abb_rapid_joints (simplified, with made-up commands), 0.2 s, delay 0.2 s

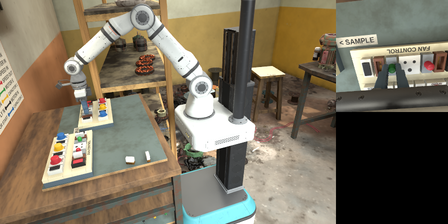R joints 11 31 93 0 56 -10, 613 -106 79, 0 0 -100, -2 -100 0, 15. Torso joints 434. Base. Camera 485 962 566, -23 -85 -47, -95 30 -7
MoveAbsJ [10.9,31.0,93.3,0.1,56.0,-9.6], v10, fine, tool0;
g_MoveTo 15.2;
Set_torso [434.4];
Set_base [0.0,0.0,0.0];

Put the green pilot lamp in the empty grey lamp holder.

MoveAbsJ [10.7,30.9,93.4,-0.3,56.3,-8.8], v20, fine, tool0;
g_MoveTo 25.2;
Set_torso [433.2];
Set_base [0.2,0.0,0.0];
